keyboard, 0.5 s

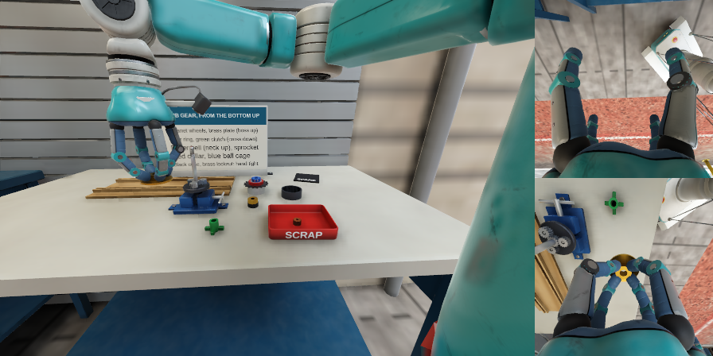R -186 85 284, 0 100 0, -63 0 -78, 16, tips 0 -15 122, 14 0 122, 0 14 122, -15 0 122. L -456 85 4, 0 100 0, 70 0 72, 126, tips 0 73 123, 73 0 123, 0 -73 123, -73 0 123. Base. Head -46 18. Camera 216, 0 32 95, 100 0 0

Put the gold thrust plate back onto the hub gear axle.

R> d8 r58 w68 x15
